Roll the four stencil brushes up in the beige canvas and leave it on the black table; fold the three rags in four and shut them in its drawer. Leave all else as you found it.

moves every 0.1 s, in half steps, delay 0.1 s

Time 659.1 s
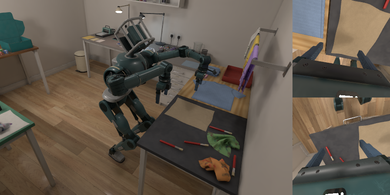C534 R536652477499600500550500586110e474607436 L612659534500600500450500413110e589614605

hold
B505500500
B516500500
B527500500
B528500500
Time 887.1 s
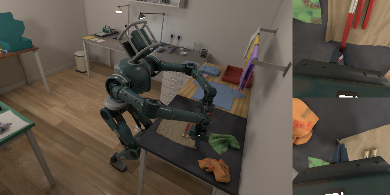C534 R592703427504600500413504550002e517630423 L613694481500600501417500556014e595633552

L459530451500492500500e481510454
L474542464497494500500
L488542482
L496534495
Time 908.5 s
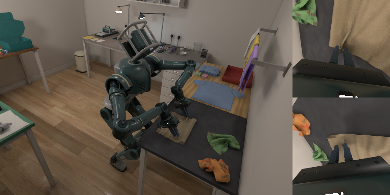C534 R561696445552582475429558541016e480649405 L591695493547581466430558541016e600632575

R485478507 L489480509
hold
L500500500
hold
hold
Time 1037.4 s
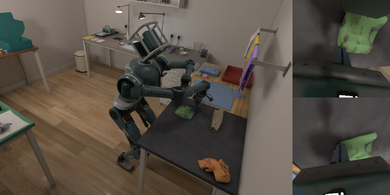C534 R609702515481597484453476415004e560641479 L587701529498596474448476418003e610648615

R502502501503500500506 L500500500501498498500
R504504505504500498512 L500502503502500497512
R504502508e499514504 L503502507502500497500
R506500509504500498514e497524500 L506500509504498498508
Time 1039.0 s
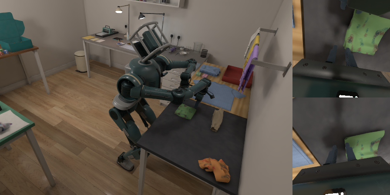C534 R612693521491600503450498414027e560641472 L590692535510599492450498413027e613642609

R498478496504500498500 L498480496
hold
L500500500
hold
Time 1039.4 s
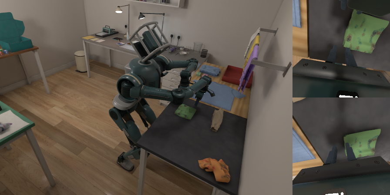C534 R612690521492600504450500414027e559640470 L590690534511599494450500414027e614641606

hold
hold
R496494475500508500509
R490484449498516499500
R487476426498522496500
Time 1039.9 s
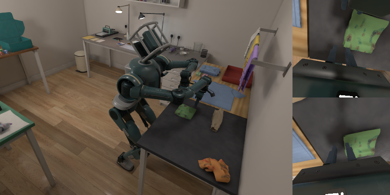C534 R612690517493600504446500416036e558640464 L590690534511599494450500414027e614641606

R482472416496524495500
R482476406495528496500
R482484406497530498500
R483494411498532499500
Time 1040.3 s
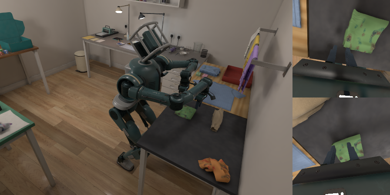C534 R607684496497600503429500430036e552637447 L590690534510599494450500414027e614641606

R485498418497534500500
R487500422497534500500e467508449
R487500422499534502500
R487502422500536500500
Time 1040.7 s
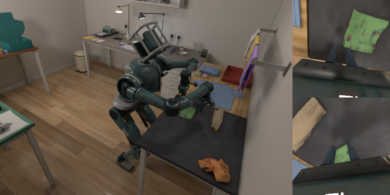C534 R605684480498600502415499448036e544639435 L590690534510599494450500414027e614641606

R487500422498536499500
R489500423498534499500
R489500426499534502500
R489500426499534502500
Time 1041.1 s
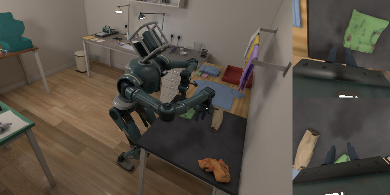C534 R602684461499600502403499476036e536639426 L590690534510599494450500414027e614641606

R489500426498534499500
R489500426498534499500
R488500427500534500500
R490500429500534500500
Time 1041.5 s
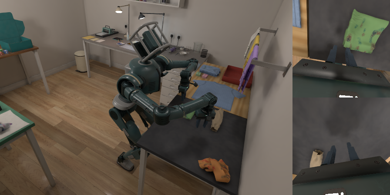C534 R600684447499600501400499498036e529639420 L590690534511599494450500414027e614641606

R490500429498534499500
R491500430497534500500
R491500430500536500500
R491500430500536500500
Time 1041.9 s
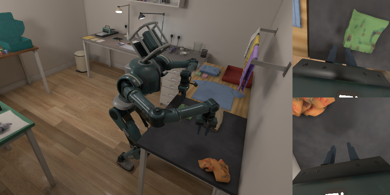C534 R598684431499600501403499525036e524639417 L590690534511599494450500414027e614641606

R490502431498534499500
R493506434498534499500
R493512434500534500500
R493518434500534500500
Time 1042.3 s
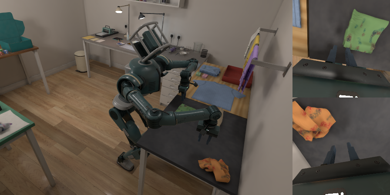C534 R596685416500600501413500550036e521639415 L590690534511599494450500414027e614641606

R494522437500534500500
R495522442499532502500
R496520450499528502500
R498516462500522500500
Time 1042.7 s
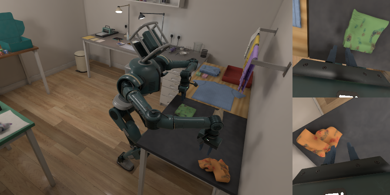C534 R594690403499600500428499570036e521640415 L590690534511599494450500414027e614641606

R498512472500516500500
R499506484
R498502496498502499500
R500500500
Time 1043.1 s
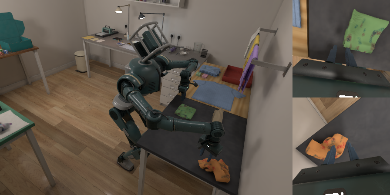C534 R594692398500600501435499576036e521641415 L590690534511599494450500414027e614641606

hold
hold
R500506500
R502514501
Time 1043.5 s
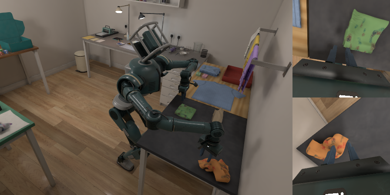C534 R594692398500600500435500576036e521641415 L590690534511599494450500414027e614641606

R500524500
R501528498500498500500
R501530498
R502528501
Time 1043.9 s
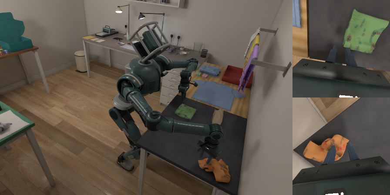C534 R594697398500600500435500576036e521644416 L590690534511599494450500414027e614641606

R500526500
R500524500
R500518500
R500514500
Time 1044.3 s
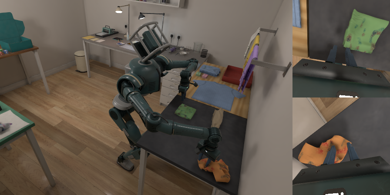C534 R594703398500600500435500576036e521646416 L590690534511599494450500414027e614641606

hold
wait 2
R500502500
R500504500
R500506500
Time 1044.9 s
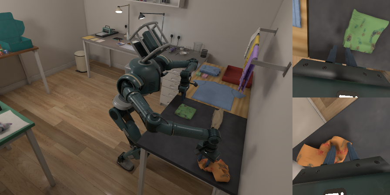C534 R594704398500600500435500576036e521646416 L590690534511599494450500414027e614641606

R500508500
R500508500500500500494
hold
hold
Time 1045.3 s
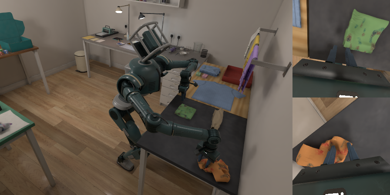C534 R595704398501600500435501576031e521647416 L590690534511599494450500414027e614641606

R497508500
hold
hold
hold
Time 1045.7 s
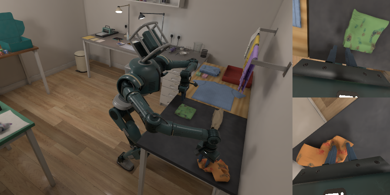C534 R595704398501600499435501576030e521647416 L590690534511599494450500414027e614641606

hold
R497510500
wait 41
R497510500502500504495
hold
hold
hold
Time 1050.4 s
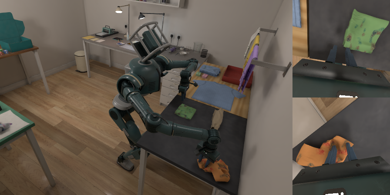C534 R595704398501600500435501576030e521647416 L590690534511599494450500414027e614641606

hold
hold
R497510500502500501497
hold
R499510502502500501497
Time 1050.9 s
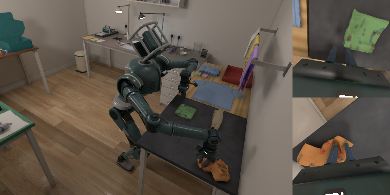C534 R595704398501600500435501576023e521647416 L590690534511599494450500414027e614641606

hold
hold
hold
R497510500500500503495
hold
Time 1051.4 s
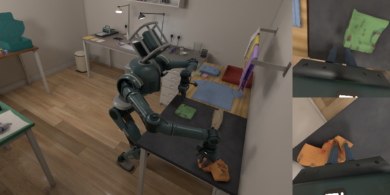C534 R595704398501600500435501576017e521647416 L590690534511599494450500414027e614641606

R497510500500500503497
hold
R499510502503500502496
hold
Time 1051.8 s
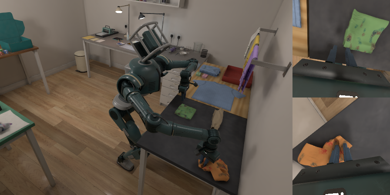C534 R595704397501600500435501576010e522647416 L590690534511599494450500414027e614641606

hold
hold
R496510502500500503495
R496510502502500501495
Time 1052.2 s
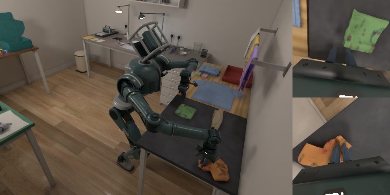C534 R595704398500600500435500576003e522647416 L590690534511599494450500414027e614641606

R497510500
hold
hold
R497510500499500502500
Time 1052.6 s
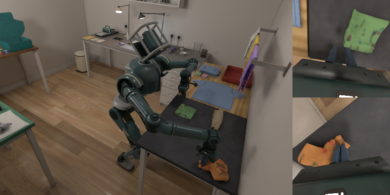C534 R595704398501600500435500576003e521647416 L590690534511599494450500414027e614641606

hold
hold
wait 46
R499494502500498503500
R498476503500494503500
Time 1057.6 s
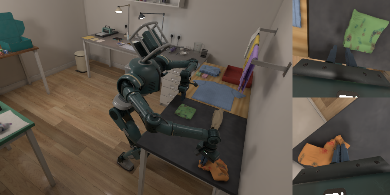C534 R594704398500600500434500576003e521646416 L590690534511599494450500414027e614641606

R498454506502492501500
R499440509502492501500
R499436512502490501500
R499438514500488500500
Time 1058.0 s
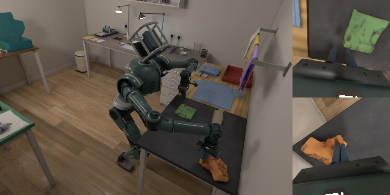C534 R594691400499600501429499570003e521641415 L590690534510599494450500414027e614641606

R499438514500488500500
R498438516500486500500
R498440520500486500500
R496440522500486500500
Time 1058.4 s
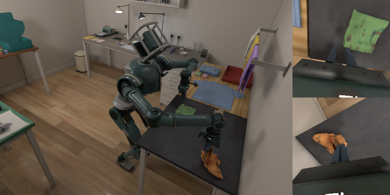C534 R594679403500600500423499564003e521636415 L590690534511599494450500414027e614641606

R498442523500486500500
R500442524502486501500
R497442525502486501500
R497442525500486500500e496464505
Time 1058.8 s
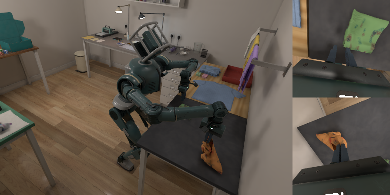C534 R593666408499600501417499555003e522630416 L590690534510599494450500414027e614641606

R496444526500486500500e498454506
R495444528500488500500e497448508
R493446530500488500500e491450509
R494446533500488500500e493444513
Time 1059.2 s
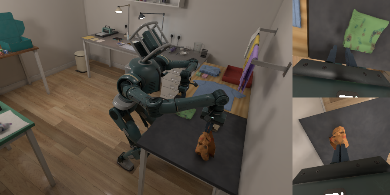C534 R592652415499600500411499546003e520619418 L590690534510599494450500414027e614641606

R493446534500488500500e495450514
R490446535500488500500e493456513
R490448535500490500500e491454516
R489450536500490500500e490452517
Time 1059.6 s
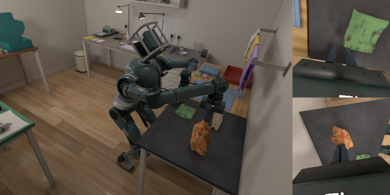C534 R590640423499600500408499538003e519608421 L590690534510599494450500414027e614641606

R488450538502488501500e489456519
R486452539502486501500e492460519
R484454540500488500500e487462518
R482456542500488500500e484460518
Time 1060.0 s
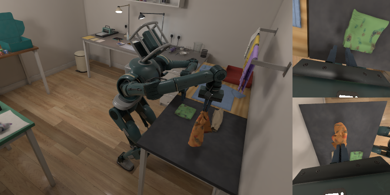C534 R587630431499600500404499529003e516599425 L590690534510599494450500414027e614641606

R480456542500488500500e484460518
R480458542500488500500e483460520
R481464540500490500500e484470518
R482470536500490500500e489480512
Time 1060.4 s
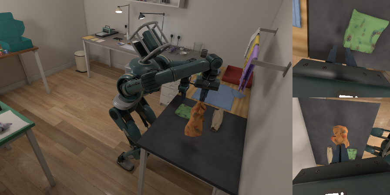C534 R583622439499600500402499522003e513591429 L590690534510599494450500414027e614641606

R486476527500492500500e490484510
R490484520502494501500e493484510
R495492511
hold
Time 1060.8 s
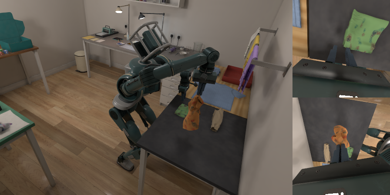C534 R581618444499600501402499518003e511588431 L590690534511599494450500414027e614641606

hold
hold
hold
hold
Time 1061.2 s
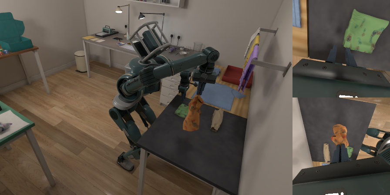C534 R581618444499600501402498518003e511588431 L590690534510599494450500414027e614641606

hold
hold
hold
hold
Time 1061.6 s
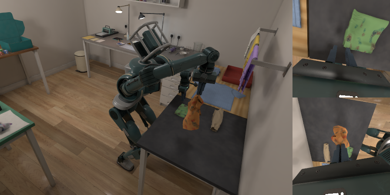C534 R581618444499600501402498518003e511588431 L590690534511599494450500414027e614641606

hold
hold
hold
hold
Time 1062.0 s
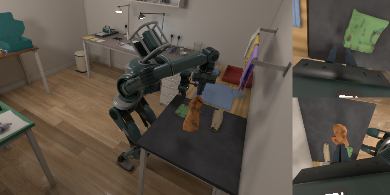C534 R581618444499600501402498518003e511588431 L590690534511599494450500414027e614641606

hold
hold
hold
hold
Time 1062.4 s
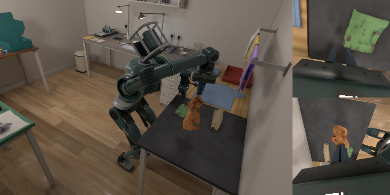C534 R581618444499600501402498518003e511588431 L590690534511599494450500414027e614641606

hold
hold
hold
hold
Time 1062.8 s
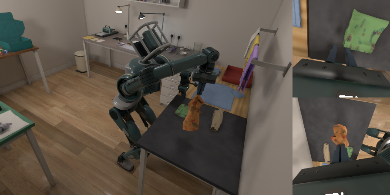C534 R581618444499600501402498518003e511588431 L590690534511599494450500414027e614641606

hold
hold
hold
hold
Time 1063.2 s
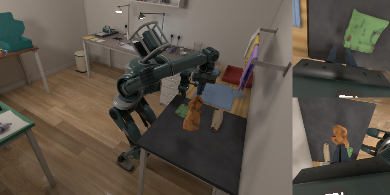C534 R581618444499600501402498518003e511588431 L590690534511599494450500414027e614641606

hold
hold
hold
hold
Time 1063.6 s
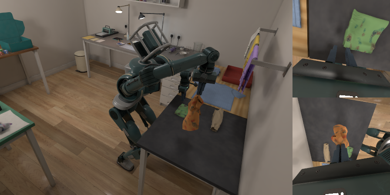C534 R581618444499600501402498518003e511588431 L590690534511599494450500414027e614641606

hold
hold
hold
hold
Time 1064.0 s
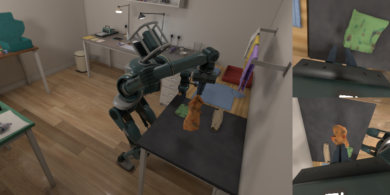C534 R581618444499600501402498518003e511588431 L590690534511599494450500414027e614641606

hold
hold
hold
hold
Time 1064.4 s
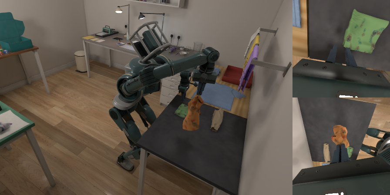C534 R581618444499600501402498518003e511588431 L590690534511599494450500414027e614641606

hold
L505494496497508498505
L509486491494518495500
L512480487490524493500
L514478483487530491500
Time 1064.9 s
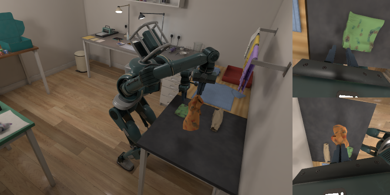C534 R581618444499600501402498518003e511588431 L592686532513598486438497422032e614640608

L513476482487532491500
L511476481487534491500
L514478478487534491500
L514480478487532491500
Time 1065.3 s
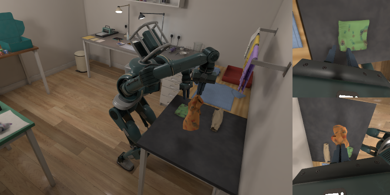C534 R581618444499600501402498518003e511588431 L595682528515596475422496438032e612639612

L512480477487532491500
L512482477487532491500
L511482474487532491500
L511484474487532491500
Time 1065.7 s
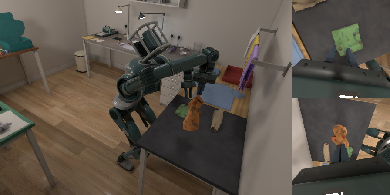C534 R581618444499600501402498518003e511588431 L598677522513591460407497462032e611639615

L511486474489534492500
L511488474486532492504
L511490471481530496500
L510490473478526499500
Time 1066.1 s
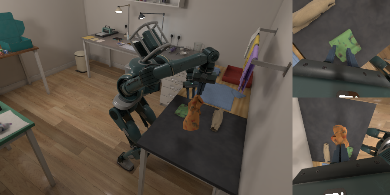C534 R581618444499600501402498518003e511588431 L600675516506585447401498485036e609641617

L509490470473524503500
L508490469472522505500e488510523
L509492467471522506500e490510517
L508490464471522506500
